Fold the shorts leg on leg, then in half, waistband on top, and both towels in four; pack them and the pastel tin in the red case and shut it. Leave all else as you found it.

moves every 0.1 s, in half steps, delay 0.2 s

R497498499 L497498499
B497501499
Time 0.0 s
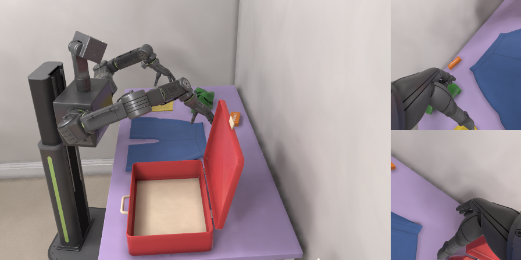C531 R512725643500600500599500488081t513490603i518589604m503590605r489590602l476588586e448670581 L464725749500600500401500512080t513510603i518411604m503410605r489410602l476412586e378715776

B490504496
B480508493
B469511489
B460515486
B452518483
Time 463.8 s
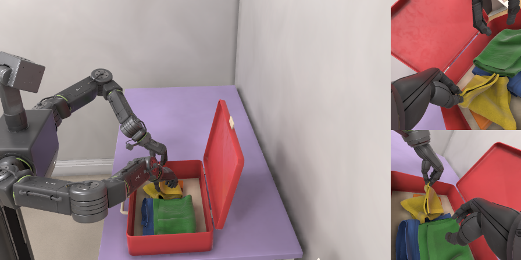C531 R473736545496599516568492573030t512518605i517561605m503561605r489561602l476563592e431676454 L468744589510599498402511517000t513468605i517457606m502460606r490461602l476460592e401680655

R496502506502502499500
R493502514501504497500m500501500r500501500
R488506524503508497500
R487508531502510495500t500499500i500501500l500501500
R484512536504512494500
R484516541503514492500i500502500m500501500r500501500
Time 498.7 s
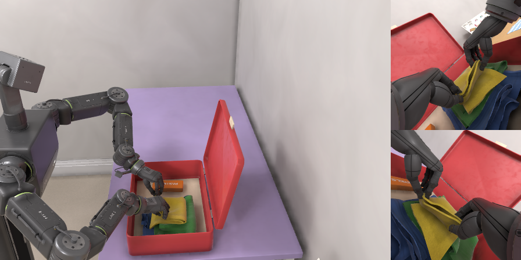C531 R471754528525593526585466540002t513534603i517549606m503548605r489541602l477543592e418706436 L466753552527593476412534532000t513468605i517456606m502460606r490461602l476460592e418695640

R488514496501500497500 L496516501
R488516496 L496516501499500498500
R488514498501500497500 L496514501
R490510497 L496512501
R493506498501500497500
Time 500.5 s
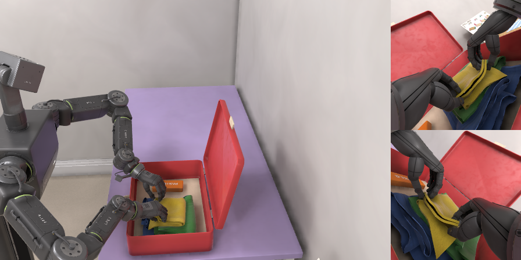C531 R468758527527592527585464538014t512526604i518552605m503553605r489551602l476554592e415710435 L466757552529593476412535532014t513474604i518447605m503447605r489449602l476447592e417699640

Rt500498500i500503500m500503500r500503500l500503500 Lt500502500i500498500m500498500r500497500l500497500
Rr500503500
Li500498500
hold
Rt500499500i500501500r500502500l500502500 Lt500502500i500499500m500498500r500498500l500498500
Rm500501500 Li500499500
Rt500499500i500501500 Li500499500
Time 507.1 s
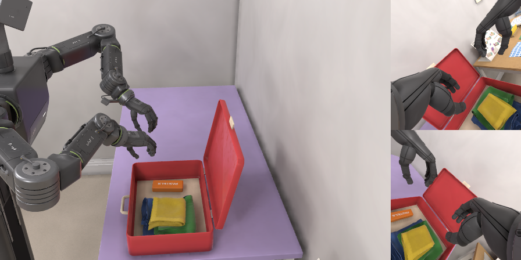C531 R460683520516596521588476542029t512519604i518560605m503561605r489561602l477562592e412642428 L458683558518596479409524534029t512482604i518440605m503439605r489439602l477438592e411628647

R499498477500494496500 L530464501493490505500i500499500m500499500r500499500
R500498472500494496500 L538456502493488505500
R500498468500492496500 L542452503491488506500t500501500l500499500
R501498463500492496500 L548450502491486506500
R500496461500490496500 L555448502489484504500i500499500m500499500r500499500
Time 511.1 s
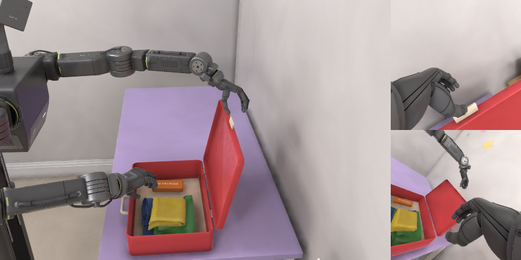C531 R464682472528590534557456569029t512519604i518560605m503561605r489561602l477562592e374640410 L538664558514592463401514497039t512487604i518435605m503435605r489435602l477433592e436632594

hold
L493500503t500499500
L493502503
L491506504t500498500i500501500m500501500r500502500l500502500
L491510504t501491499i500505499m500503499
L488512503t500498500i500502500m500501500r500503500l500503500
L490514502t501492499i500505500m500503500
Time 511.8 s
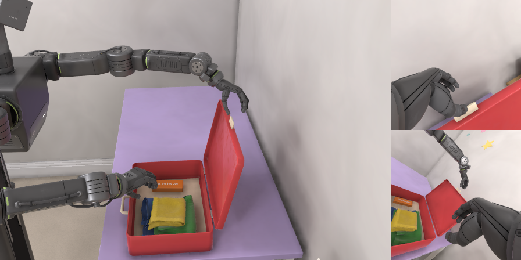C531 R465682472528590534557456569029t512519604i518560605m503561605r489561602l477562592e374640410 L537665558514592463401514497037t512485604i518436605m503435605r489435602l477434592e436632595

L490514502t500500501i499500500m500500501
L490514502t500492499i500504499m500503499r500502500l500502500
L489514504t499502501i500501500m500503500r500502500
L488514503t500496499i500503500
L490512502t500504501i500499501
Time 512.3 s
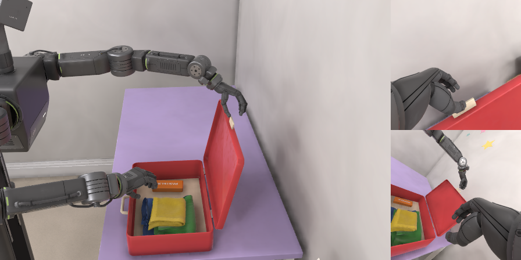C531 R465682472528590534557456569029t512519604i518560605m503561605r489561602l477562592e374640410 L537668558514592463401514497025t513477604i518441605m503439605r489439602l477437592e435634598

L490512502t500501500r500502500l500502500
L491512504500498500500t500497500i500501500m500501500
L490512502t500501500m500502500
L490512502t500501500i500501500m500501500r500502500l500502500
L490514502t500495499i500503499m500502499
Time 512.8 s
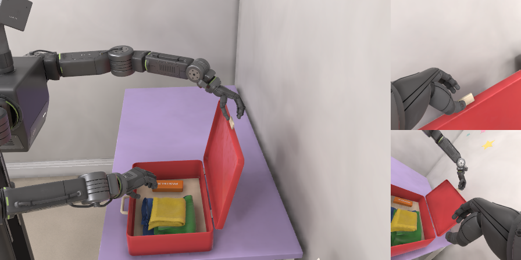C531 R465682472528590534557456569029t512519604i518560605m503561605r489561602l477562592e374640410 L535671558515592464401514496023t513477604i518442605m503441605r489441602l477439592e435635601

L492514501t500499500i500501500m500501500r500502500l500502500
L493512503t500494499i500503500m500502500l500502500
L493510503t500502501i500501501
L493508503t500494499i500503500
Lt500503501i500499500
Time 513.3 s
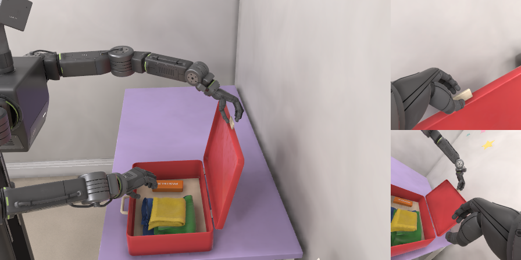C531 R465682472528590534557456569029t512519604i518560605m503561605r489561602l477562592e374640410 L535674558515592464401514496018t513474604i518444605m503443605r489443602l477442592e435636602

Li500499500
hold
hold
L494500502498500501500t500495500i500504500m500503500r500505500l500504500
L496500501t500494500i500506500m500505500r500506500l500505500
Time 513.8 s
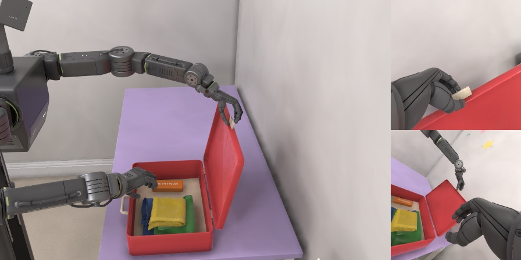C531 R465681472528590534557456569029t512519604i518560605m503561605r489561602l477562592e374640410 L534675558515592464401514496020t513477605i518444605m503444605r489444602l477442592e435636603

Lt500494500i500506500r500506500l500505500
Lt500498500i500506500m500505500r500506500l500506500
L496500501t500499499i500501499m500505500r500506500l500506500
Li500501499m500505500r500506500l500506500
Lm500505500r500505499l500505500
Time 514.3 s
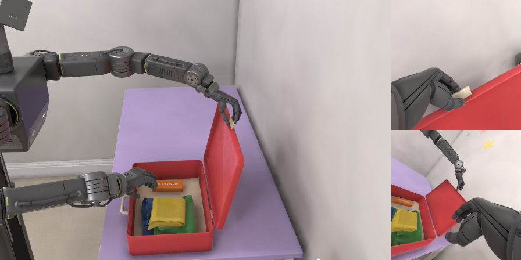C531 R464681472528590534557456569029t512519604i518560605m503561605r489561602l477562592e374640410 L534675558514592463401514496010t513474605i518450606m503451605r489453603l477451592e435636602

Lt500494498i500504499m500500499r500502499
Lt501488497i500506499m500500499r501503499
Lt501486496i500507498m500501498
hold
hold
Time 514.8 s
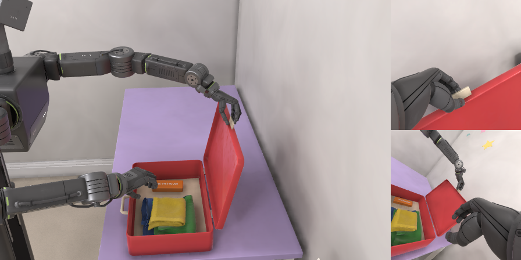C531 R465681472528590534557456569029t512519604i518560605m503561605r489561602l477562592e374640410 L534675558514592463401513496010t513474605i518451606m503452605r489454603l477456592e435636603

Li499506498
L494498502499500498500
L488494503500500496500e499490513
L481492501e494482524
L473490502502500493500
L466490501502500493500
L461490500501500491500
L458490502501500491500t500494498i500506498m500502500r500503498
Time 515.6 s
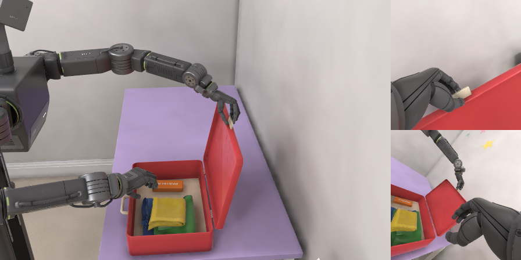C531 R465682472528590535557456569029t512519604i518560605m503561605r489561602l477562592e374639410 L532674558517592464401516496004t513469603i518452605m503452604r490455603l477456592e434633608

L453492501501500491500
L451490500501500491500
L446492500501500491500t501493498
L444492501503500490500
L442494501503500490500e481486540
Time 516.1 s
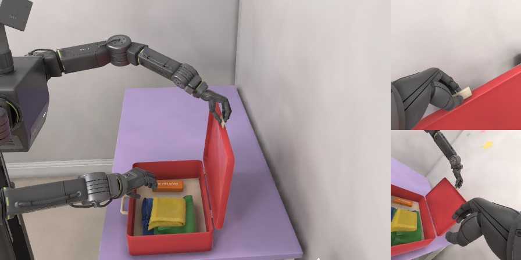C531 R465682472528590535557456569029t512519604i518560605m503561605r489561602l477562592e374639410 L525673557523591465403523496002t513468603i518452605m503453605r489455602l477456592e431629618

L440496500502500488500
L438498501502500488500
L435500500504500488500
L434502500504500488500
L432504501503500486500
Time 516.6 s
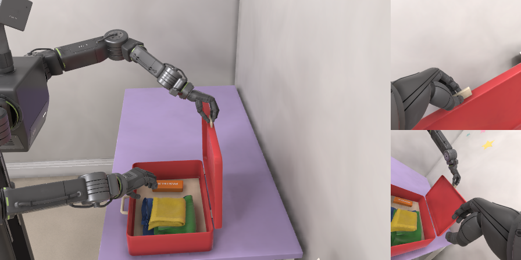C531 R465682472528590535557456569029t512519604i518560605m503561605r489561602l477562592e374639410 L514672556530589466405530496002t514468604i518453605m503453605r489455602l477456592e427628627

L432506501503500486500e483516533
L432508501503498486500t499492497m500502499r501502499e485516527
L432510501503498486500e486516525
L432512501501498487500e487522522
L432514501501500487500r500502499e488522520
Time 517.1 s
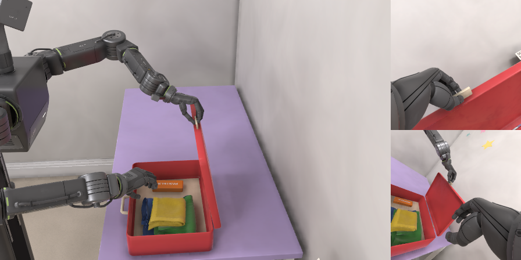C531 R465682472528590535557456569029t512519604i518560605m503561605r489561602l477562592e374639410 L501673556539587469408540496002t514468604i518453605m503454605r490455602l477456592e423631633

L434516502503500486500
L434518502503500486500
L436518502503498486500
L438520501502498488500
L441520502502498488500e496522506
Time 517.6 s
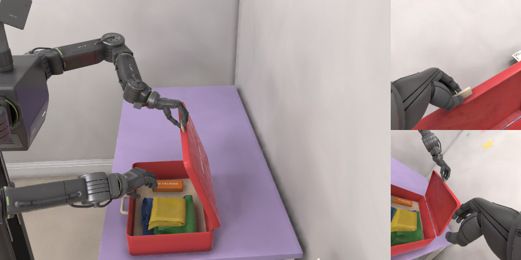C531 R465682472528590535557456569029t512519604i518560605m503561605r489561602l477562592e374638410 L488676555548583470413549497002t513468604i518453605m503454605r489455602l477456592e420636638

L445520502502498488500
L447522502504498488500
L449520503504498490500
L453522501503498490500
L456522502503500490500
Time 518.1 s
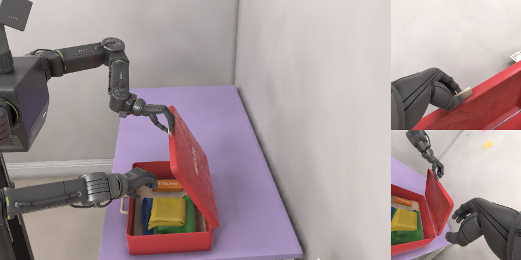C531 R465682472528590535557456569029t512519604i518560605m503561605r489561602l477562592e374640410 L478681555555579472418557496002t513469604i518453605m503454605r489454603l477456592e420641639

L460522501503500490500
L464520501
L467518502502498493500e502516495
L471516503
L474514504502498495500
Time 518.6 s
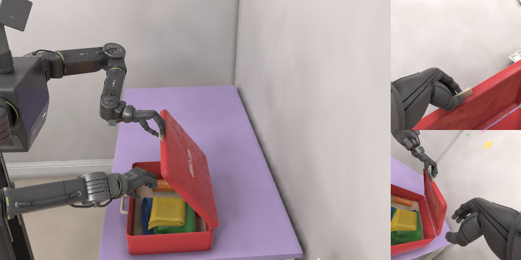C531 R465682472528590535557456569029t512519604i518560605m503561605r489561602l477562592e374640410 L470685554560575474421562497002t513469604i518454605m503454605r489454603l477456592e419647638

Li499504499m501503498
hold
L493500503
hold
L495500504500500500500i500503499
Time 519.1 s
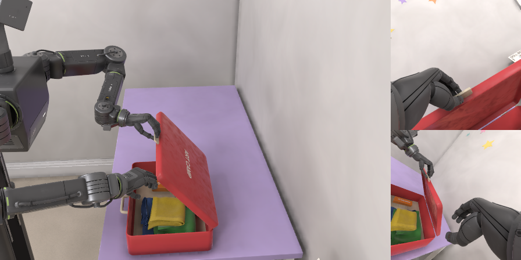C531 R465682472528590535557456569029t512519604i518560605m503561605r489561602l477562592e374639410 L467687554563574474423564496002t513469604i517454605m504454604r489454603l477456592e419648638

hold
L497498503
L494500502e497510503
L493502503502500499500e490528506
L486506503504500499500e482546509
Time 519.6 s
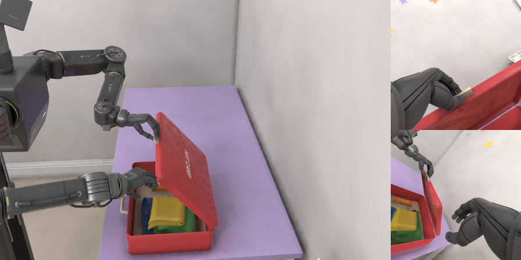C531 R465682472528590535557456569029t512519604i518560605m503561605r489561602l477562592e374639410 L467687554563573474423564496002t513469604i517454605m504454604r489454603l477456592e419649638

L482508503503500497500e474564510
L479512502502500495500e468574511
L475514503502500495500e462578508
L474518504502498493500e463574504
L471522503502498493500e462570502
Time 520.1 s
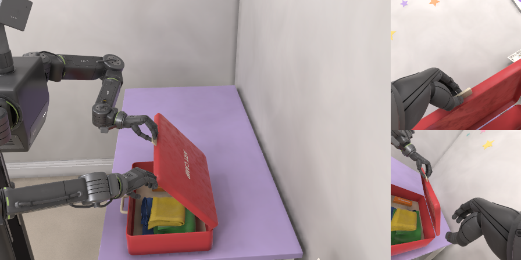C531 R465682472528590534557456569029t512519604i518560605m503561605r489561602l477562592e374639410 L464689554564572475425566497002t513469604i517454605m504454604r489454603l477456592e414661640

L468524502503498492500e463564499
L467526502503498492500e462560498
L465528503503498490500e462556498
L462532502503498490500e462554496
L462534502502500488500e460552497
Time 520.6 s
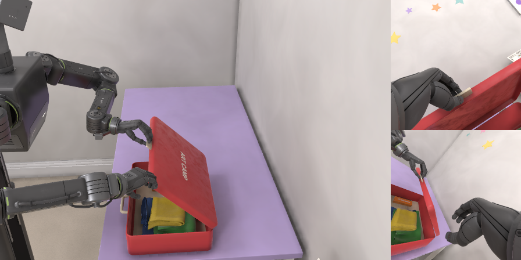C531 R465682472528590535557456569029t512519604i518560605m503561605r489561602l477562592e374639410 L459694554569569477429570497002t513469604i517454605m504454604r489454603l477456592e407674639

L461538500503500490500e455554494
L461540500502498488500e450556494
L460542501502498488500e448554493
L460544501502498488500e445552492
L460546501504498488500e442550490
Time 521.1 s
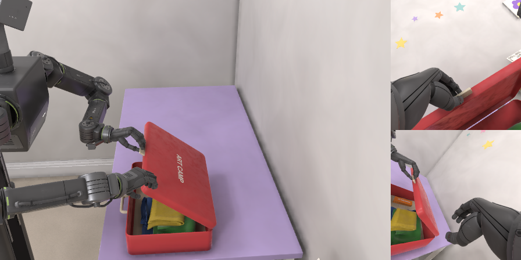C531 R465682472528590535557456569029t512519604i518560605m503561605r489561602l477562592e374639410 L452701554574563478435576497002t513469604i517454605m504454604r489454603l477456592e398684638

L461548500504498488500e440548489
L462550502504498488500e439546488
L464552501502498488500e439542488
L466554501502498488500e440540485
L466556501502498488500e441536482
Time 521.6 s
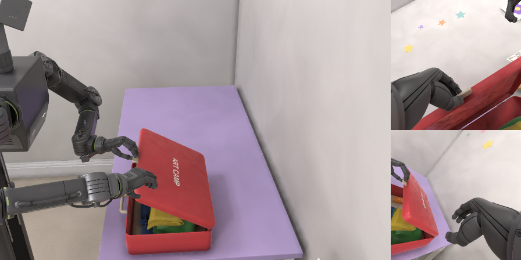C531 R465682472528590535557456569029t512519604i518560605m503561605r489561602l477562592e374639410 L446710553580557480442581498002t513469604i517454605m504454604r489454603l477456592e386694637

L468556500504498488500e443534480
L470556501504498488500e444532479
L472556500502498488500t501490497m499502499r501502499e448530478
L475554501502498488500e449530475
L475554501503498490500e451528474
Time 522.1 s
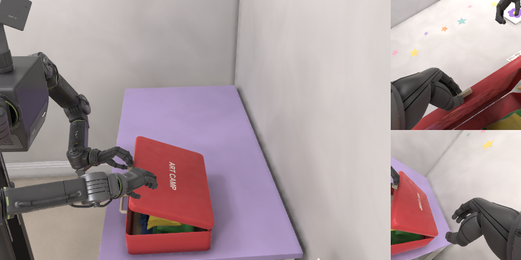C531 R465682472528590535557456569029t512519604i518560605m503561605r489561602l477562592e374639410 L441720553585549482449586498003t513470604i517454605m504454604r490454603l477456592e375701633

L477552503503498490500e452526472
L479552502503498490500e456524470
L481550501503498490500e460522469
L484548502503498490500e461520466
L486546501502498493500e465518466
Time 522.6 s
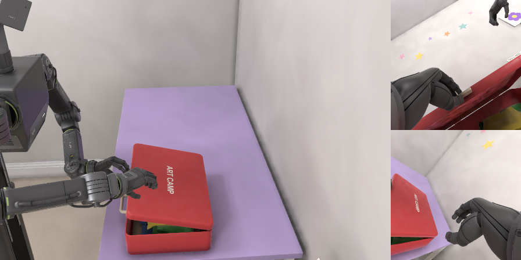C531 R465682472528590534557456569029t512519604i518560605m503561605r489561602l477562592e374639410 L437730553589542483457590498003t513469604i517454605m503454604r490454603l477456592e366706627

L486544501502498493500e472516468
L488542503502498495500e480514471
L488538503502498495500t501489496r500501500e485512472
L490534502502498495500e485512474
L490530502500498496500e486510475
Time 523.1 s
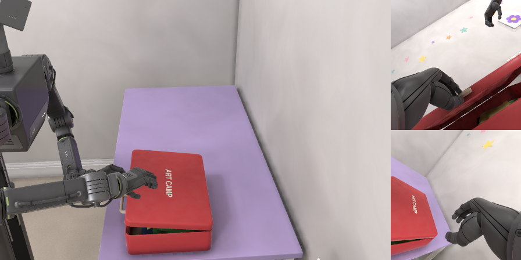C531 R465682472528590534557456569029t512519604i518560605m503561605r489561602l477562592e374639410 L435738553592537484462593499003t513470604i517454605m503454604r490453603l477456592e361709622

L493528503501498497500r500503499e486510475
L493524503501498497500e487508477
L494520502e489506483
hold
hold
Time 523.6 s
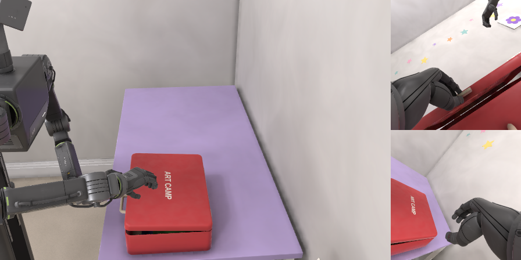C531 R465682472528590534557456569029t512519604i518560605m503561605r489561602l477562592e374639410 L435743553593534485466594499003t513469604i517454605m503454604r490453603l477456592e359710617

hold
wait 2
L494506502
L494510500501498502500e489504489
L494512500e485506484
L494512500e483506483
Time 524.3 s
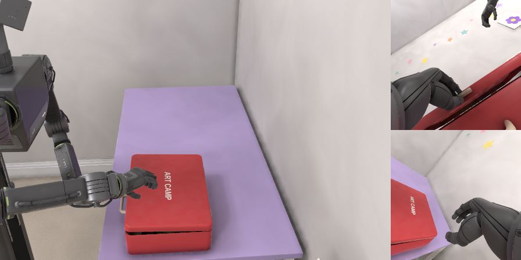C531 R465682472528590534557456569029t512519604i518560605m503561605r489561602l477562592e374639410 L434744553593534485466594499003t513469604i517454605m503453604r490453603l477456592e358711616

L494512500500498500500e484504482
R496498501 L494514502e486504482
L494516502e487504484
L494516502500500500500e489504483
L499498503500500500500e500500500
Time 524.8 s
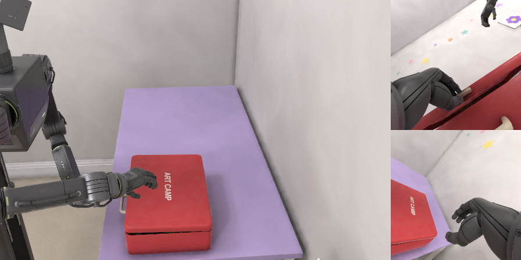C531 R464681472528590535557456569029t512519604i518560605m503561605r489561602l477562592e374639410 L434745553594533486467594499003t512469604i517453605m503452604r490452603l477456592e355711613

L499496503
hold
hold
L496502501
hold
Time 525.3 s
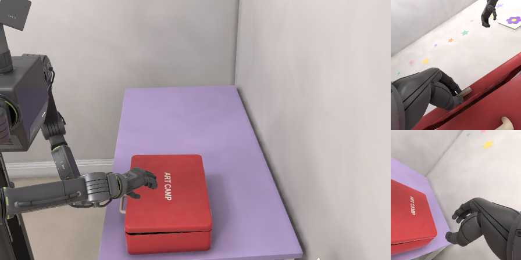C531 R464682472528590534557456569029t512519604i518560605m503561605r489561602l477562592e374639410 L434745553594532486467594499003t513468604i517453605m503452604r490452603l477456592e355711613

hold
L496502501499500503500t503482493i500508497m501506498r500506498
L496504500t504473486i499514494m501509496r501507497
L496506500t504471484i499515493r501508497
L496508500m501510495l500501500
L496508500
L496510500
L495510498t504471484
L495512498500500500500
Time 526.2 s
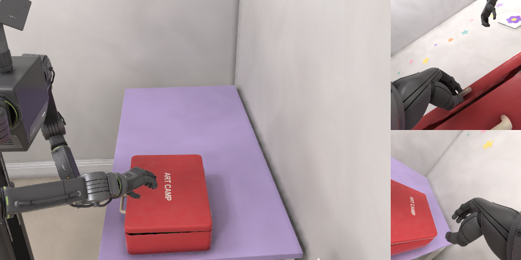C531 R464681472528590534557456569029t512519604i518560605m503561605r489561602l477562592e374639410 L434746553594532486467594498001t513467604i521454605m504453605r489453603l477457592e355712613

L495512498e490504487
L495512498e485504484
L495512498e486504486
L495512498
L496512500500500500500
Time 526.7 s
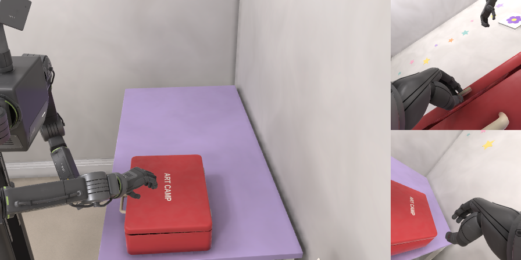C531 R464682472528590534557456569029t512519604i518560605m503561605r489561602l477562592e374639410 L434747553594532487468595498001t513467604i521454605m504452605r489452603l477457592e354712611

L496512500t505471484i496515492m500511495r501509496
L495512498
L496512500
L496512500i499515494
L496514500
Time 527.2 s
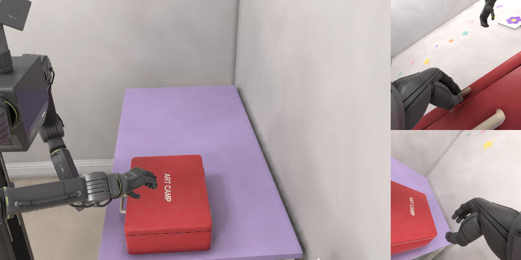C531 R464681472528590534557456569029t512519604i518560605m503561605r489561602l477562592e374639410 L434748552594530487469595499001t513467603i516454605m505452605r489452603l477457592e354712609

L496514501499500503500
L496516501t506473485i503516493m499513494
L496518501t505473485i503518492m499511495r501508497
L496518501
L497520503
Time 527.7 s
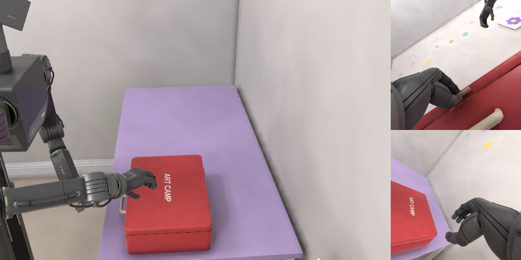C531 R464681472528590534557456569029t512519604i518560605m503561605r489561602l477562592e374639410 L434749552595529487470595499002t512465603i516451606m502449606r488450604l477457592e355713609

L499520503e495502487
L499522503e492502484
L499524503e489502483
L501500502501500502500e501500502
L501498502500500504500
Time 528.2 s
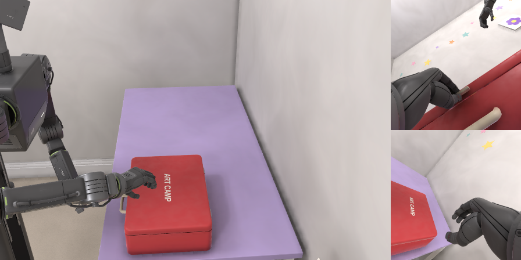C531 R464681472528590535557456569029t512519604i518560605m503561605r489561602l477562592e374639410 L433749552595529487471596499002t511463602i513449606m502447606r488447605l477457592e354713607

hold
Li503519492m502512495r502509497
hold
Lt505473484i502517493m501510496
Lt504479489i501514495m500507497r501506498
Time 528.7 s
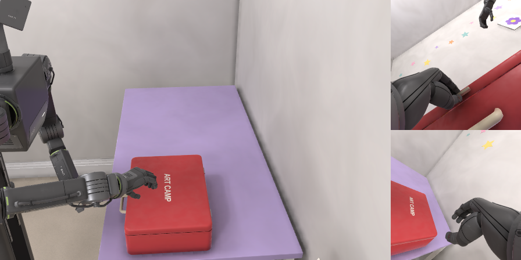C531 R464681472528590534557456569029t512519604i518560605m503561605r489561602l477562592e374639410 L434749552595529487470595499001t512465603i515452606m503450606r488450604l477457592e354713608

L496502501498500505500t501492497i501504499m500503499r500502499
Lt501500500i501499500m500499500r500499500l500499500
L494500502t500501500i500499500m500498500r500499500l500498500
L493500503t500499500i500501500m501500500l500499500
L490500502t500500499i500501500m501500500l500499500
L490500502t500502499i500498499m500498499r500498499l500497500
